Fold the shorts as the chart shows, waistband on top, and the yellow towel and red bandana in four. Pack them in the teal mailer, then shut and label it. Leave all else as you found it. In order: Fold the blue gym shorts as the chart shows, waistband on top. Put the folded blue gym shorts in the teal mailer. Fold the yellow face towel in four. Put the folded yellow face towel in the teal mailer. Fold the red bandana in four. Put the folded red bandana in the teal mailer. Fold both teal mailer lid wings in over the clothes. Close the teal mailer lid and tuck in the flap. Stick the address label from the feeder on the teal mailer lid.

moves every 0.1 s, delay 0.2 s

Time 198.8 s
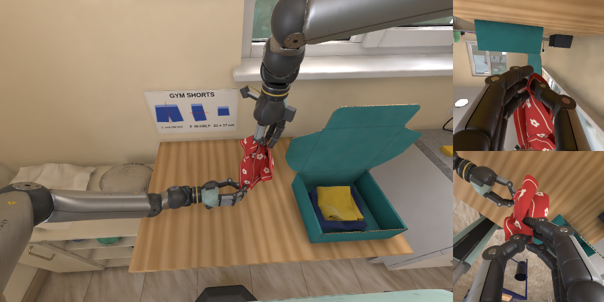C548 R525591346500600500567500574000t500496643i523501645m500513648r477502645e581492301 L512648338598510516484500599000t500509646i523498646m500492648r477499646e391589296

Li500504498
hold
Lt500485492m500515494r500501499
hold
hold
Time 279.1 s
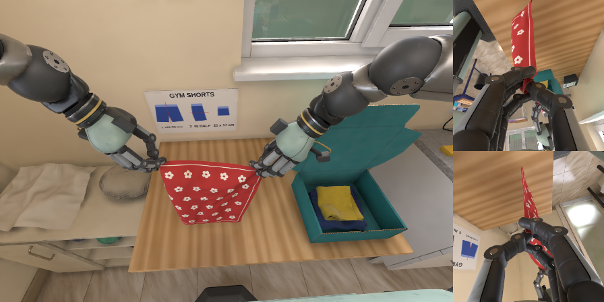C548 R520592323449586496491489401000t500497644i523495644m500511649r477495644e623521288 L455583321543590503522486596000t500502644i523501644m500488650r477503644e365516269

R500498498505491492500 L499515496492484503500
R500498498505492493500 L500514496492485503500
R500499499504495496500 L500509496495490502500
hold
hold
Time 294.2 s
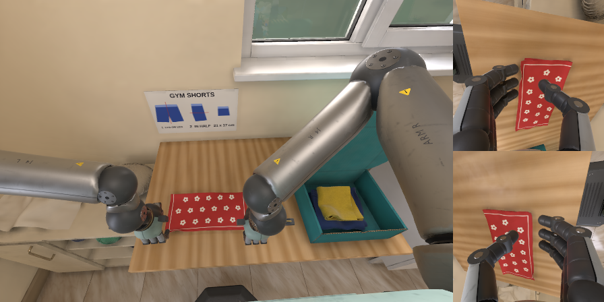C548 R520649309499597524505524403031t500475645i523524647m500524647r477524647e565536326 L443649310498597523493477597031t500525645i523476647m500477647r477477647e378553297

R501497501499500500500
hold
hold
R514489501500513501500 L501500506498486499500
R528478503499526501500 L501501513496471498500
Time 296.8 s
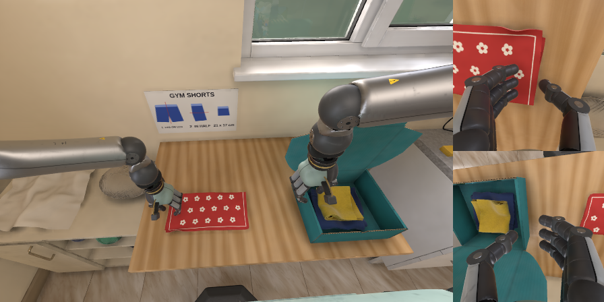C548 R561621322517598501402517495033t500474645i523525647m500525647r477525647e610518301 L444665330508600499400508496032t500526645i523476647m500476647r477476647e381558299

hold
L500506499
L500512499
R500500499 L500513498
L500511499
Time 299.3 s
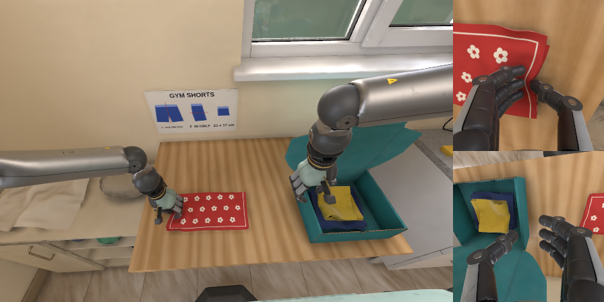C548 R561621322517598501402517494033t500474645i523525647m500525647r477525647e610518301 L445673330513599500401513496007t500511642i523487645m500486645r477487646e381563299

Lt500496499i500502499m500503499r500504499
hold
Li500502500m500502500
Li500502500m500502500
Lt500498500i500502500r500502500
Lm500503500
Li500502500r500502500
Lt500497499
Li500502500m500503499r500503499
L500500498t500496499m500504499
hold
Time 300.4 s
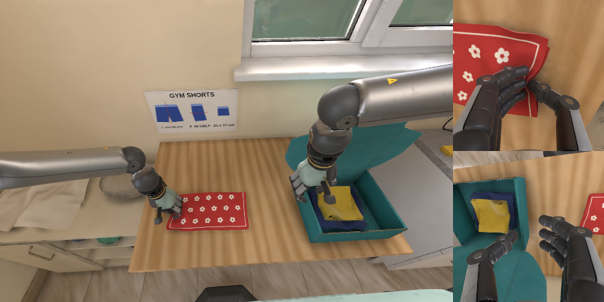C548 R561621322517598501402517494033t500474645i523525647m500525647r477525647e610518301 L446673330514599500401514496000t500507642i523492645m500490646r477491645e381563298

L500498499500500501500
L501496499500500502500i500501500e506496506
L503495499500500502500r500502500e505494506
L503493499500500502500t500497499i500501500m500505499
L503491499500500503500i500501500
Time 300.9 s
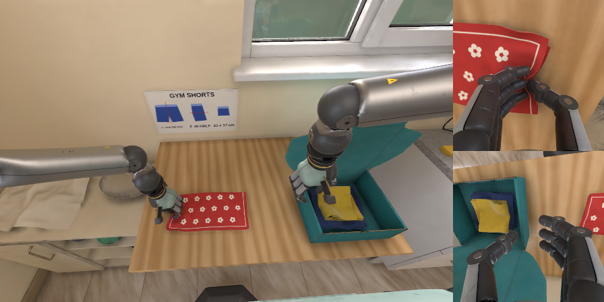C548 R561621322518598501402518494033t500474645i523525647m500525647r477525647e610518301 L446672330512599500401512496000t500506642i523493645m500490646r477493644e381563299

L504490500500500503500t500496499i500501500
L505489499500500503500i500501500m500505498r500501500
L506487499500500503500i500501500m500506498
L508485500500500503500i500501500r500501500
L508485500499500503500t500496499i500501500r500501500
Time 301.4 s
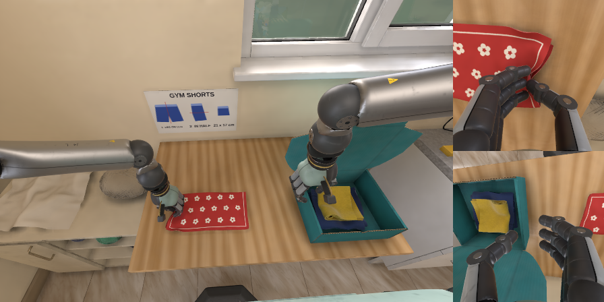C548 R561621322517598501402517494033t500474645i523525647m500525647r477525647e610517301 L448667330507600500400507496000t500505642i523494645m500490647r477495645e384560302

L505490499i500501500r500501500
L502496499500500501500i500501500m500507498r500501500
Lt500495498i500502500r500501500
Lm500506498r500502500
hold
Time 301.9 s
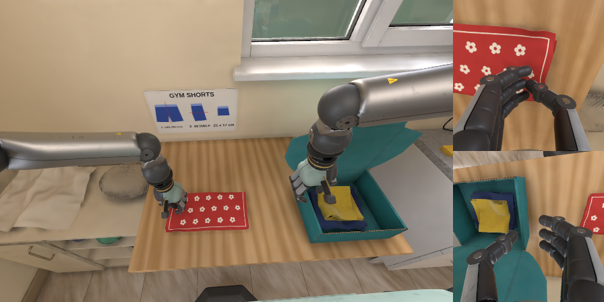C548 R561621322517598501402517494033t500474645i523525647m500525647r477525647e610517301 L450662330503600499400503496000t500504642i523496645m500491647r477496645e388557305

L498500498r500501500
L492502498t500501500i500498500m500504498r500497500
L487505499500500501500t500505502i500495501m500501499r500494501
L486505499500500502500t500511503i500490502m500496500r500489502
L489505499t500507503i500494502m500499500r500494502
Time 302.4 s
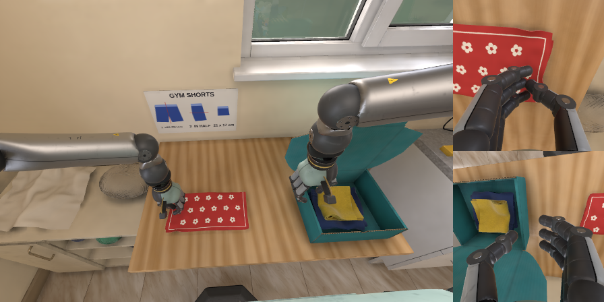C548 R561621322517598501402517494033t500474645i523525647m500525647r477525647e610517301 L448663330503600499400503496000t500504642i523496645m500491647r477497645e387557304

L493505500500500501500t500508501i500493501m500496500r500493501
L496505500500500502500t500504500i500497500m500498500r500498500
L498505499t500506500i500495500m500495500r500495500
L500505498t500502500i500498500m500498500r500498500
L501505498t500505500i500496500m500496500r500495500
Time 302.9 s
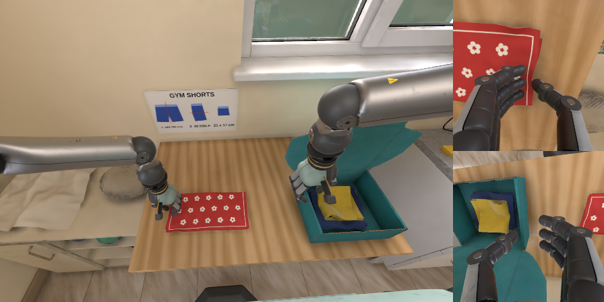C548 R561621322517598501402517494033t500474645i523525647m500525647r477525647e610517301 L444666331500600499400500496009t500514645i523487646m500487647r477487646e386558303

L501504499t500507500i500493500m500493500r500493500
L500502499t500509500i500491500m500491500r500492500
Li500493500m500493500
Lr500496500
hold
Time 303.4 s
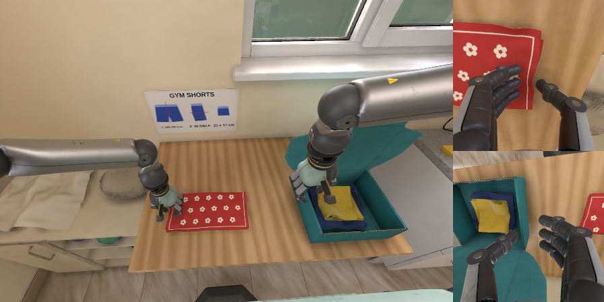C548 R561621322517598501402517494033t500474645i523525647m500525647r477525647e610517301 L444669330500600499400500496026t500522645i523479647m500479647r477479646e387560303

L501501500
L502505501
L503509501
L502509500
L501507499e503501502
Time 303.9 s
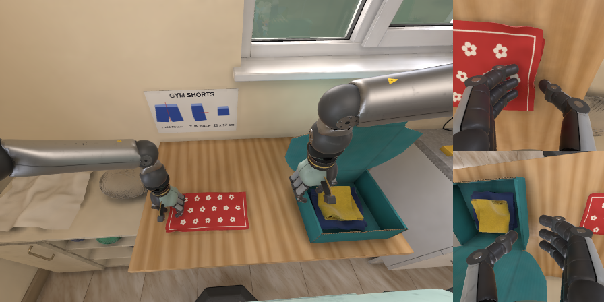C548 R561621322517598501402517494033t500474645i523525647m500525647r477525647e610517301 L445670331500600499400500496031t500525645i523476647m500476647r477476646e387561304

L500504499
L499504499t500498500i500502500m500502500r500502500
Li500501500m500501500r500500501
L499504499500500500500t500500501i500499501m500499501r500499501
L498503499500500500500t500497501i500502501m500502501r500502501
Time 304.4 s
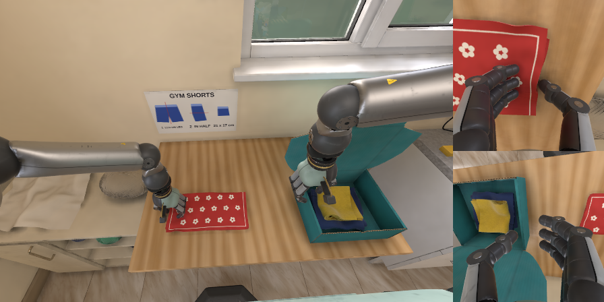C548 R561621323517598501402517495033t500474645i523525647m500525647r477525647e610518302 L445673331500600499400500496029t500525645i523478646m500478646r477478646e388562305

L498503498500500500500t500495500i500504501m500503501r500503501
Lt500495500i500505500m500504500r500504500
L498504499500500500500t500494500i500506500m500505500r500505500
Lt500495500i500505500m500505500r500505500
L498503498500500499500t500494500i500505500m500505500
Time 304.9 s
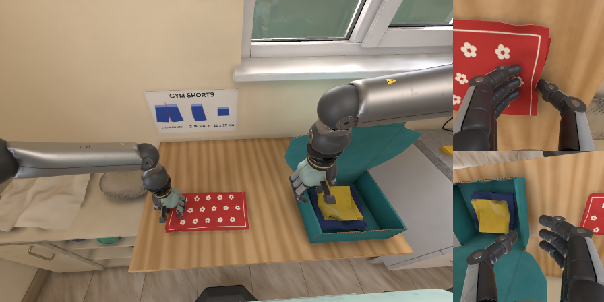C548 R561621323517598501402517494033t500474645i523525647m500525647r477525647e610518301 L445673331501600499400501497023t500521645i523481647m500481646r477480646e388562304

Li500504500m500505500r500505500
Lt500494500i500505500m500505500r500505500
L501503498500500499500m500504500r500505500
Lt500494500i500505500m500505500r500505500
Lt500494499i500505500m500505500r500505500
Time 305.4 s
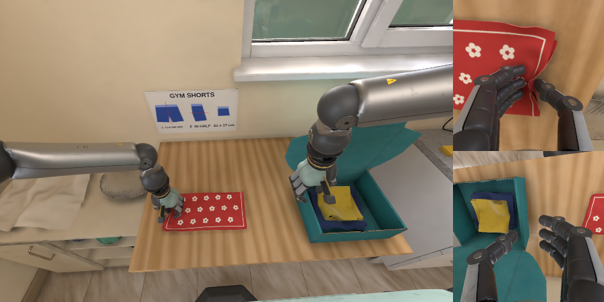C548 R561621323517598501402517494033t500474645i523525647m500525647r477525647e610518301 L445673331502600499400502496011t500516645i523487647m500487647r477487647e387562304

Lt500493499i500505500m500505500r500505500
Lt500493499i500506500m500506500r500505500
L500504498499500499500t500498500i500506500r500506500
Lt500499499i500506499m500502499r500506499
L499504498500500499500i500506499r500506499
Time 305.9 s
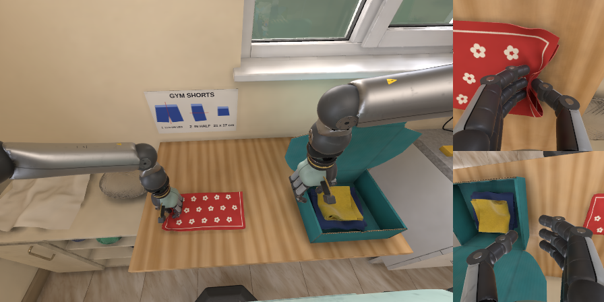C548 R561621323517598501402517494033t500474645i523525647m500525647r477525647e610518301 L445673331503600499400503496004t500513646i523494647m500491647r477492647e387562304

Lt500496498i500501499m500502499r500501499
Lt500492498i500502499m500505499r500502499
Lt500488496i500504498m500506498r500503498
Lt500487495i500505498m500507498r500505498
Lr500504498
hold
